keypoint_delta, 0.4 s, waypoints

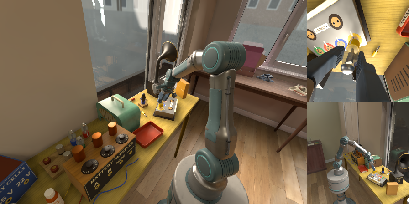R 97 558 842, -21 94 27, -79 0 -61, 35. Base. Camera 1645, 5 56 83, 100 -9 0

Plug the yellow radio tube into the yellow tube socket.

R501511500473498481527499523 B500500500
